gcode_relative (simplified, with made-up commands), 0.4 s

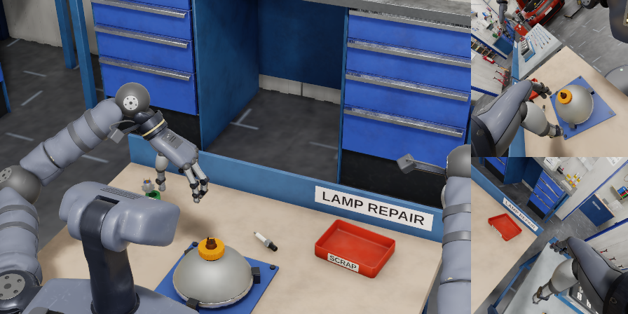R 450 -499 321, 0 0 -100, 100 0 0, 96, tips 15 -12 123, 21 106 124, 4 106 125, -13 107 122, -28 104 102. L 488 75 243, 0 0 -100, 11 99 0, 74, tips 15 -4 126, 24 -94 126, 6 -93 125, -10 -40 64, -21 -39 58. Camera -762 -521 1251, 78 29 -56, 33 -94 -3

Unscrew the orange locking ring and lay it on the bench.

T2 G91 G1 X-10.0 Y-24.6 Z-14.1 A-0.1 B0.0 C-28.3 S73.1
T2 M100 (thumb) 0.8 -2.2 0.3
T2 M100 (index) -0.1 2.6 0.4
T2 M100 (middle) 0.0 4.2 0.0
T2 M100 (ring) 0.1 0.1 0.6
T2 M100 (little) -0.9 0.0 -0.1
